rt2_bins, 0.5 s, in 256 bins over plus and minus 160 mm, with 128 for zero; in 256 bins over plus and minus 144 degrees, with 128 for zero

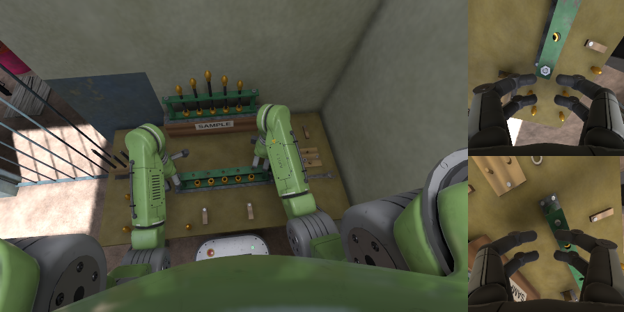R 420 -152 141, -1 0 -100, -91 41 1, 24, tips 18 -20 131, 18 20 131, -18 20 130, -18 -20 131. L 384 185 148, -1 0 -100, -96 -30 1, 26, tips 18 21 131, 18 -21 130, -18 -21 130, -18 21 130. Base. Camera 93 -7 878, 43 -5 -90, -11 -99 0

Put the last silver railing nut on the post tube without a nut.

0 133 57 123 128 128 162 207 128 128 128 128 128 128 128 128 128 128 128 128 128 125 110 128 128 131 201 128 128 128 128 128 128 128 128 128 128 128 128 128 128 128
